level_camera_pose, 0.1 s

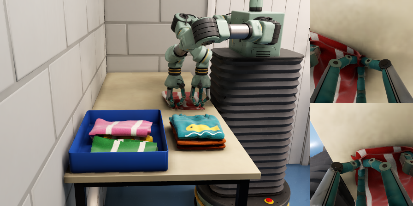R 222 486 1459, 0 100 0, -76 0 65, 5, tips 0 -9 144, 10 5 144, -9 5 143. L 96 487 1453, 0 100 0, -65 0 -76, 8, tips 0 8 144, 12 -9 144, -11 -7 142. Base. Camera 506, 0 31 95, 100 -1 0
R555622615500600500424500565005t500500500i500500500m500500500 L524622613500600500435500424008t500500500i500500500m500500500 B500500500

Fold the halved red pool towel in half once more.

R555619616501600496424503565030t500526481i468481469m532481469 L524619614500600496434497425025t500474481i466522470m527517477
